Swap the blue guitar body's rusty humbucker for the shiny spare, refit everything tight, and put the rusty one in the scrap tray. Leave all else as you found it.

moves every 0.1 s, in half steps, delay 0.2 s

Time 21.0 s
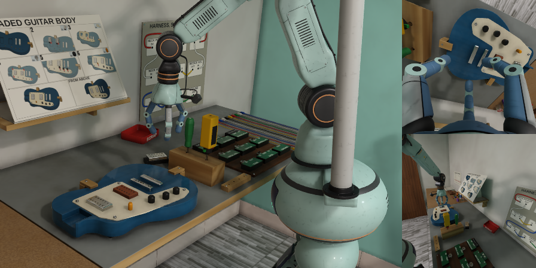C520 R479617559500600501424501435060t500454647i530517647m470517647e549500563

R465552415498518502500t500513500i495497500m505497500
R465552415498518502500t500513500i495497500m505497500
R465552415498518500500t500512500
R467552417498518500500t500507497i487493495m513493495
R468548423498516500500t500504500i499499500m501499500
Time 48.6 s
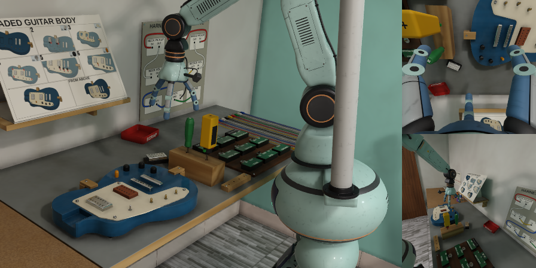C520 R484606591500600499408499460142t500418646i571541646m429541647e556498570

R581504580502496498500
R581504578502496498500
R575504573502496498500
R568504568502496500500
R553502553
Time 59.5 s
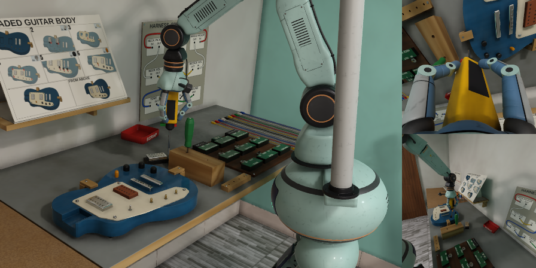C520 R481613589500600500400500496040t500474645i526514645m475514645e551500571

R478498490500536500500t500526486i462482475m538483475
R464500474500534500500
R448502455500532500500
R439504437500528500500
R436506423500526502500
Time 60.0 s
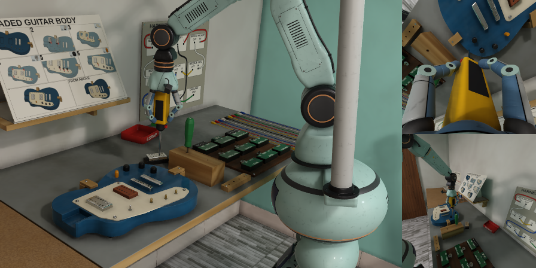C520 R473613585500600500404500529040t500474645i526514645m475514645e546503571

R435506417500526502500
R437506417498526502500
R440506422498524500500
R446504431498520500500
R459502449498516502500i461483474m539483474
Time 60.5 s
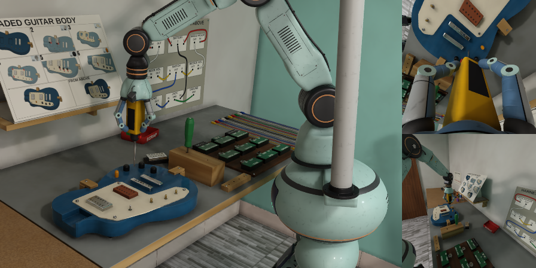C520 R455615564500600500415500553040t500474645i526514645m475514645e533510564

R475502464498510502500
R489500484
R497498494500502500500
hold
hold
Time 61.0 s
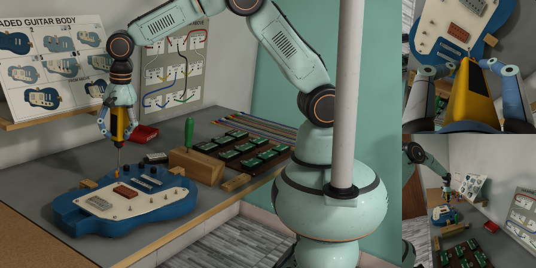C520 R447617554500600500421500561040t500474645i526514645m475514645e526516559

R500498502
hold
hold
Rt500525487
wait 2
R502518500502500500500
R502538502
R502538500502500500500
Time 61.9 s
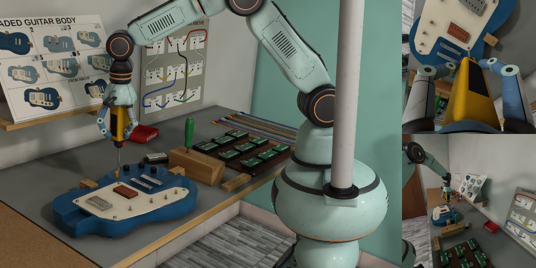C520 R447616554500600500421500562040t500474645i526514645m475514645e526516559

R500528500
R500522500
R500518500
R500520500
Rt500527485i464480475m536480475
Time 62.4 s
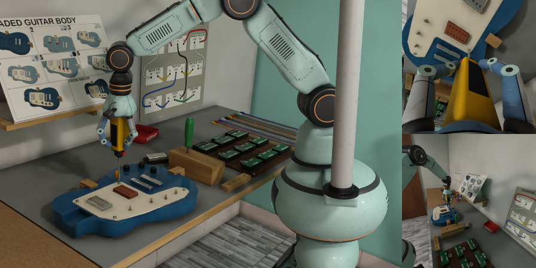C520 R448624554500600502421499562040t500474645i526514645m475514645e523519559

hold
hold
hold
hold
hold
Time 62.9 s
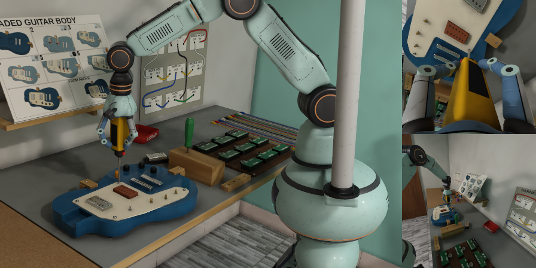C520 R448624554500600502421499562039t500474645i525513645m474513645e523519559

hold
hold
hold
hold
hold
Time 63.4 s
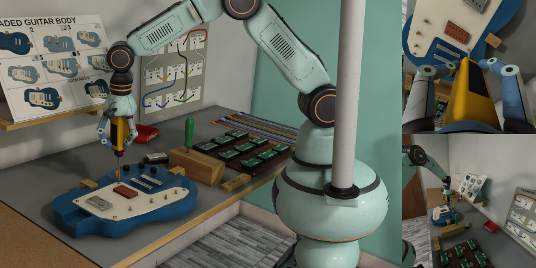C520 R448624554500600502421499562039t500474645i525513645m474513645e523519559

hold
hold
hold
hold
hold
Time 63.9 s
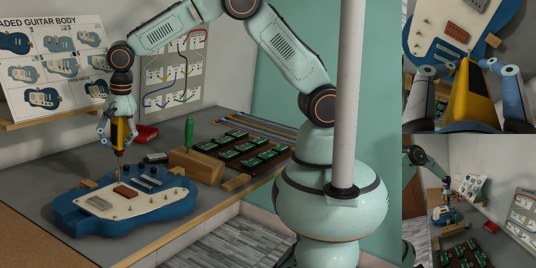C520 R448624554500600502421499562039t500474645i525513645m474513645e523519559

hold
hold
hold
hold
R500526500
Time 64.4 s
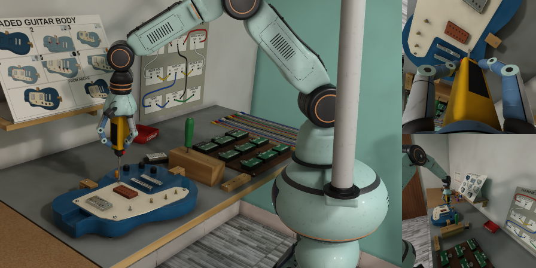C520 R448623554500600502421499562039t500474645i525513645m474513645e523519559

hold
hold
hold
hold
hold
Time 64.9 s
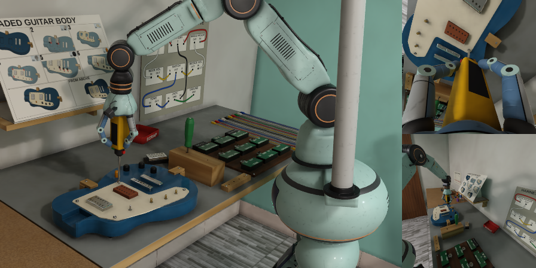C520 R448623554500600501421499562039t500474644i525513645m474513645e523519559

hold
hold
hold
hold
hold
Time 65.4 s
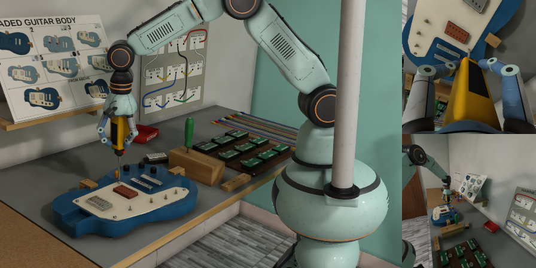C520 R448623554499600501421499562039t500474644i525513645m474513645e523518559

hold
hold
R500504500
R500482498
R491464487
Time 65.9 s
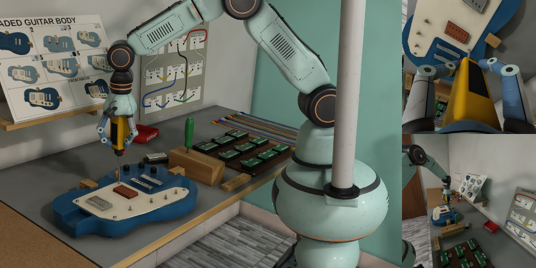C520 R448623554499600501421499562039t500474644i525513645m474513645e523518559

R480456471
R463474448
R447494429
R439502420
R441502420
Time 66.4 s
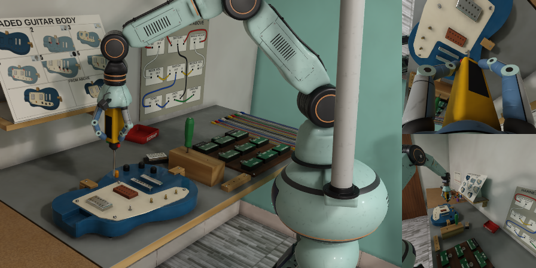C520 R441616546500600502421499562039t500474645i526513645m474513645e520522554

R449500426
R455500436
R464500452
R475502468
R489500484
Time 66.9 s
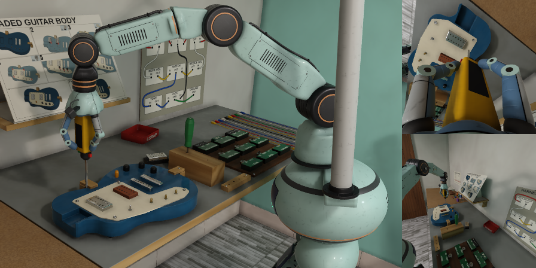C520 R428617527501600502421499562039t500474645i526513645m474513645e511536546

hold
hold
hold
hold
R498518500
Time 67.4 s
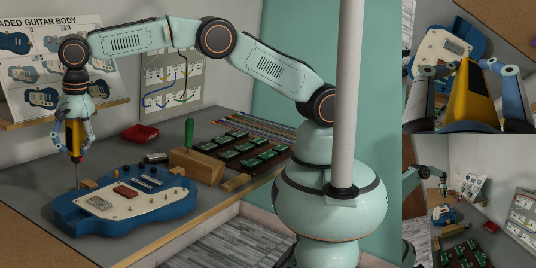C520 R425617523500600502421499562039t500474645i526513645m474513645e508542543

R498534500500498502500
R498536500
R500526500
R500522500
R500520500
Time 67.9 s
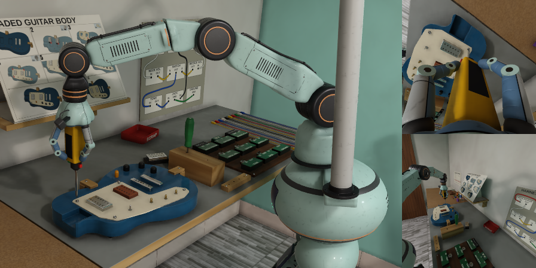C520 R424623523499600502421499561039t500474645i526513645m474513645e508543543

hold
hold
hold
hold
R498522498
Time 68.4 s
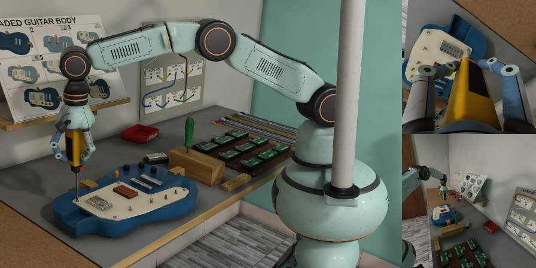C520 R424624523499600502421498561039t500474645i525513645m474513645e507544543

hold
hold
hold
hold
hold
